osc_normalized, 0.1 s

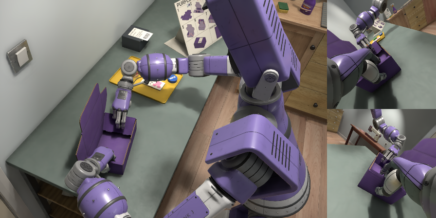R 486 -59 52, -4 32 -95, -15 93 33, 34, tips 15 23 124, 23 72 125, 6 72 125, -10 41 61. L 454 139 43, 3 -21 -98, -2 98 -21, 3, tips 18 -38 123, 24 -58 125, 7 -56 123, -10 -44 55. Base. Camera 154 612 994, 16 -64 -75, -94 -33 8

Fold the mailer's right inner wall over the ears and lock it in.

[0.001, -0.009, 0.000, -0.005, -0.003, -0.002, 0.46, 0.007, 0.061, -0.013, -0.003, -0.027, -0.004, 0.000, -0.029, -0.004, 0.000, 0.000, 0.000, 0.000, 0.000, 0.000, 0.000, 0.000, 0.000, 1.00, 0.000, 0.000, 0.000, 0.000, 0.000, 0.000, 0.000, 0.000, 0.000, 0.000, 0.000, 0.000, 0.000, 0.000, 0.000]
